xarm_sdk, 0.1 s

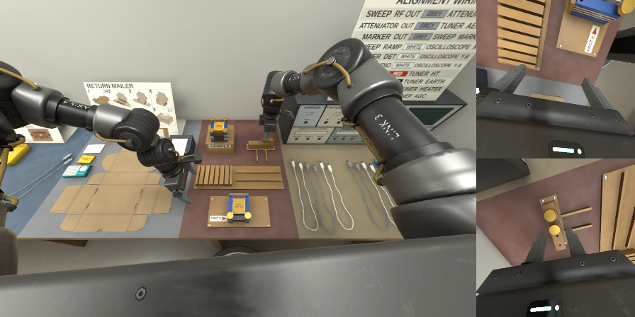R 665 -186 100, 0 1 -100, -99 11 0, 40. L 404 151 123, -2 -21 -98, -100 8 0, 110. Base. Head -4 54. Camera 124 -6 669, 58 -4 -81, -8 -100 0
right.set_servo_cartesian([665.2, -186.1, 99.6, 180.0, 0.5, -96.4])
right.set_gripper_position(307)
left.set_servo_cartesian([404.3, 150.9, 122.9, -180.0, -12.0, -94.5])
left.set_gripper_position(850)
base.move(0.0, 0.0, 0.0)
head.move(-4.4, 54.1)

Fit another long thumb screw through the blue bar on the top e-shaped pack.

right.set_servo_cartesian([668.2, -187.2, 99.4, 180.4, 0.0, -94.6])
left.set_servo_cartesian([404.0, 151.2, 122.9, -180.0, -12.1, -94.5])
